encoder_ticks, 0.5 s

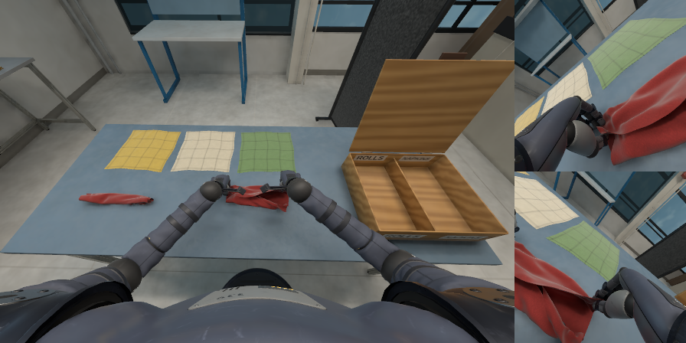R joints 17 26 -47 109 -1 -75 53, 491 -111 82, 7 0 -100, 100 -1 7, 0, tips 14 42 125, 21 52 126, 3 50 126, -12 47 122, -28 49 109. L joints 13 23 -39 96 0 -62 43, 513 140 16, 3 0 -100, -100 1 -3, 13, tips 16 -36 122, 20 -63 124, 4 -66 125, -13 -64 122, -28 -66 110. Torso joints 834. Base. Head 0 54. Camera 123 0 715, 58 0 -81, 0 -100 0
2242,2347,1516,3293,2035,1197,2651,0,14,42,125,21,52,126,3,50,126,-12,47,122,-28,49,109,2192,2305,1609,3142,2048,1343,2542,13,16,-36,122,20,-63,124,4,-66,125,-13,-64,122,-28,-66,110,834,0,0,2048,2048,2666

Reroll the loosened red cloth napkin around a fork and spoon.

2242,2347,1516,3293,2035,1197,2651,0,16,59,119,20,41,123,4,45,124,-12,47,122,-28,49,109,2201,2304,1606,3133,2052,1346,2541,3,16,-42,121,20,-58,124,4,-61,124,-13,-58,122,-28,-60,109,834,0,0,2048,2047,2666
